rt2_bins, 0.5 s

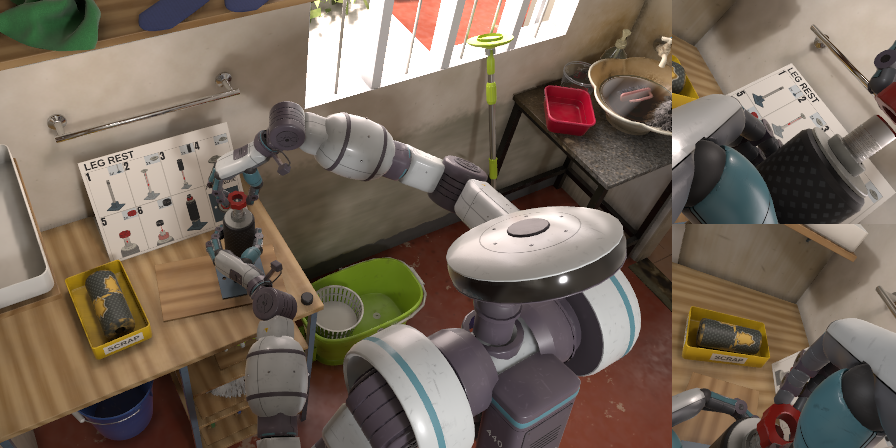R 724 152 1141, 0 0 -100, 51 86 0, 38, tips 22 27 153, 30 85 154, 6 86 155. L 727 150 996, 82 -54 -15, -55 -84 1, 70, tips 28 -10 153, 32 -100 155, 7 -102 154. Base. Camera -284 594 2348, 52 -39 -76, -52 -85 8

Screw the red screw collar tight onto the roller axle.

0 128 128 119 128 128 128 205 128 128 128 128 128 128 128 128 128 128 128 128 128 128 128 136 128 128 128 128 128 128 128 128 128 128 128 128
